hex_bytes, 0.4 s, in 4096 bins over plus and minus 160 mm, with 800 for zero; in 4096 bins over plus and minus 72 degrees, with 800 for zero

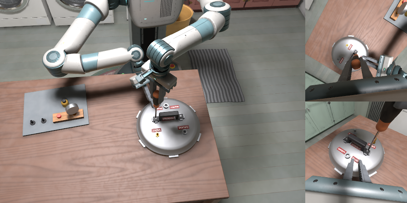R 42 1050 648, 37 76 -54, -82 0 -57, 18. L 41 878 573, 0 100 0, -76 0 65, 29. Base. Camera 1109, 2 85 53, 100 -3 0

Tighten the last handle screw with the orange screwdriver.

800800800800800800DBD8098058008017FD2DBDAA800800800
